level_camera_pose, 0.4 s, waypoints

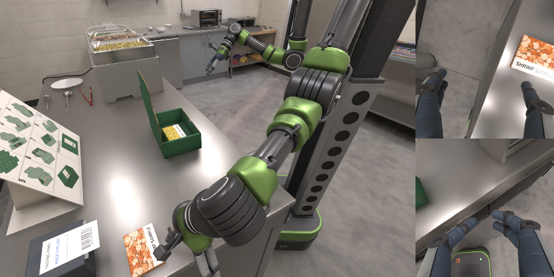R 3 366 1123, -59 81 3, 4 0 100, 25, tips 0 -22 145, 12 20 146, -12 21 147. L -48 471 183, -13 98 -16, -69 2 73, 126, tips 0 75 146, 12 -74 147, -12 -74 147. Base. Camera 537, -1 60 80, 100 1 0
R501591531441581503504500600025t500500500i500500500m500500500 L488618296487598484431502573126t500500500i500500500m500500500 B500500500

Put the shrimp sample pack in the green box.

R501592531441580503505500600026t500501500m500501500 B476569395
